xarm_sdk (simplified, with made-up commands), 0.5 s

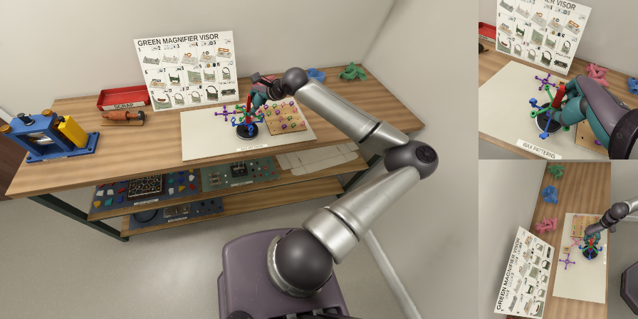R 595 28 133, -3 42 -91, 100 6 -1, 11, tips 16 28 124, 15 65 125, 7 44 65, -10 43 58, -22 41 53. Base. Camera 14 143 643, 57 -8 -82, -13 -99 0
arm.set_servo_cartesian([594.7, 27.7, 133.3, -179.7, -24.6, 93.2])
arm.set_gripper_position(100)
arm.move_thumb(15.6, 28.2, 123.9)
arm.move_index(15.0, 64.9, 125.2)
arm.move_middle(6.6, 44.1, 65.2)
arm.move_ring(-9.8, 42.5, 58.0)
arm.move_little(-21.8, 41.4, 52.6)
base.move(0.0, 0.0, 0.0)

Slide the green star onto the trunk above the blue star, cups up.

arm.set_servo_cartesian([594.1, 27.2, 119.0, -179.6, -24.6, 93.2])
arm.set_gripper_position(0)
arm.move_thumb(15.5, 33.3, 123.1)
arm.move_index(15.5, 58.9, 123.6)
arm.move_middle(6.6, 44.1, 65.3)
arm.move_little(-21.5, 41.4, 52.7)
base.move(-0.1, 0.0, 0.0)
